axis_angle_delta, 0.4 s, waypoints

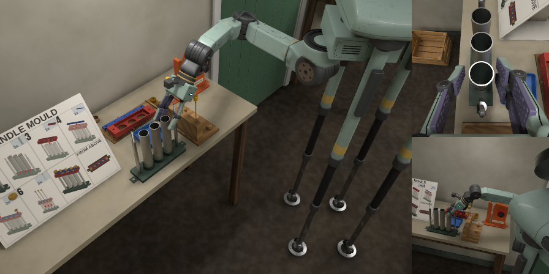R 723 193 173, 40 50 -77, 78 -62 0, 47. Base. Camera 525 1042 1003, 5 -69 -73, -100 -8 1

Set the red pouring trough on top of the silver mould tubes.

position: 0.2 -0.1 3.1; rotation: -0.84 0.54 0.01 0.5; gripper: 6.4
base: 0.0 0.0 0.0
